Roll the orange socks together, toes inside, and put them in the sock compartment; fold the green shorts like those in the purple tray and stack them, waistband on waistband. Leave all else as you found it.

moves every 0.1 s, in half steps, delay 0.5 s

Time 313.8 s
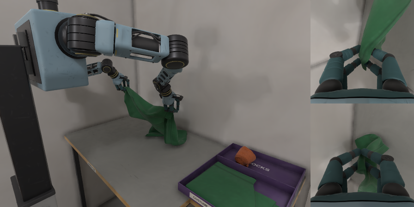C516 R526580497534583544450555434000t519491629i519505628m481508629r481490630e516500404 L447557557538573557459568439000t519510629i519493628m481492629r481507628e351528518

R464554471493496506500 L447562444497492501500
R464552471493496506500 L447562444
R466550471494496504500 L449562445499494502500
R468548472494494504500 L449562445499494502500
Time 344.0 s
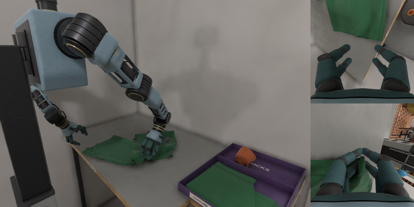C516 R486625450458579454447438442000t518496631i519505632m481508633r481491632e483532423 L384621495532582547453557432053t518535631i519465631m481465631r481534631e319522497

hold
hold
hold
hold
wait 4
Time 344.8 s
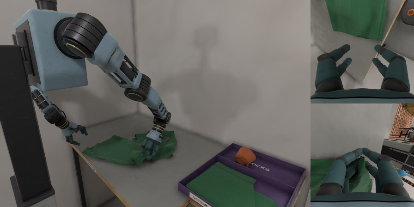C516 R486626450458579454447438442000t518496631i519505632m481508633r481491632e482532424 L384621495532582547453557432053t518535631i519465631m481465631r481534631e319522497

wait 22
R501494498503500499500 L514492486501504496500
R501488498506500496500 L527486474505508493500
R503482499507500494500 L541482462506512491500
R501480496509500493500 L547480458508514490500
R501480498509500493500 L548482455507514488500
R501480498509500493500 L548482457507516488500
R500480500509500493500 L550482455507516488500
R500478500509500493500 L553482452509518488500
R500478500509500493500r500530482 L557484449510518487500
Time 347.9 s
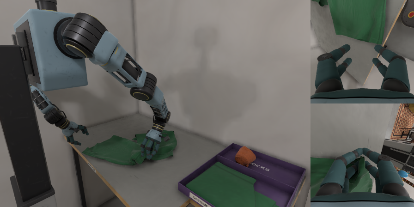C516 R486624450460580456446441441000t518496631i519505632m481508633r481491632e490530419 L387619493536580547453559435053t518535631i519465631m481465631r481534631e319523495

R502478501510500491500 L559484448510518487500
R502478501510500491500 L561486445508520486500e519534475
R502476501511500489500 L563486444508520486500t500499500i500502500m500502500r500498500e522536477
R500474500511500489500 L566490442510522485500i500501500m500501500r500500499e526538474
